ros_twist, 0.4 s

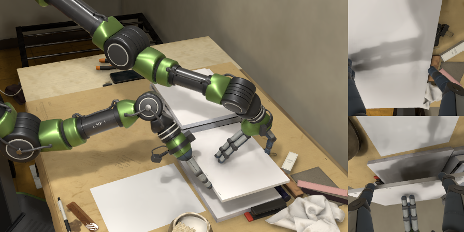R 688 81 879, 38 39 -84, -67 74 5, 126, tips 0 -76 145, 12 74 146, -12 103 128. L 818 194 874, 1 0 -100, 76 65 0, 126, tips 0 55 146, 12 -103 128, -12 -103 128. Camera 933 -809 1754, -27 75 -61, 93 37 4

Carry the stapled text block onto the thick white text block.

right_twist: {linear: {x: -0.001, y: -0.001, z: -0.090}, angular: {x: 0.00, y: 0.00, z: 0.00}}
right_gripper: {position: 0.126}
right_thumb: {thumb_x: 0.000, thumb_y: 0.000, thumb_z: 0.000}
right_index: {index_x: 0.000, index_y: 0.000, index_z: 0.000}
right_middle: {middle_x: 0.000, middle_y: 0.000, middle_z: 0.000}
left_twist: {linear: {x: -0.001, y: 0.000, z: -0.090}, angular: {x: 0.00, y: 0.00, z: 0.00}}
left_gripper: {position: 0.126}
left_thumb: {thumb_x: 0.000, thumb_y: 0.013, thumb_z: -0.002}
left_index: {index_x: 0.000, index_y: 0.000, index_z: 0.000}
left_middle: {middle_x: 0.000, middle_y: 0.000, middle_z: 0.000}
